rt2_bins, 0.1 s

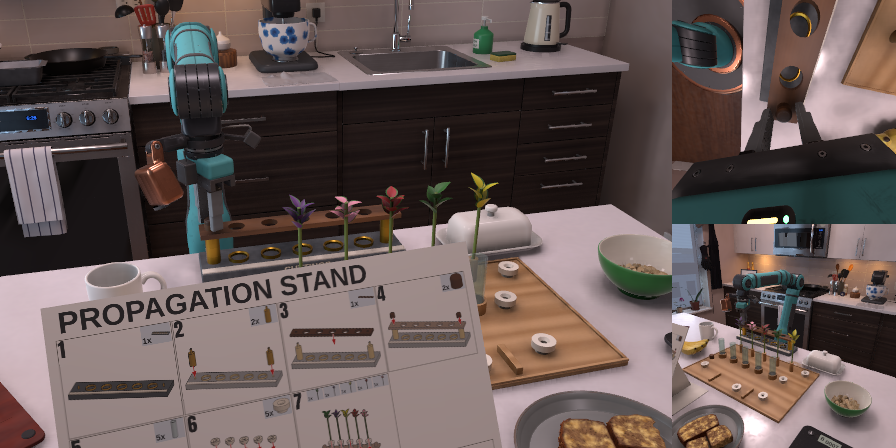R 412 22 104, 0 0 -100, 86 50 0, 32. Camera 1488 79 582, -90 14 -42, 15 99 -1

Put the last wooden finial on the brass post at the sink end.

0 131 129 138 128 128 128 181
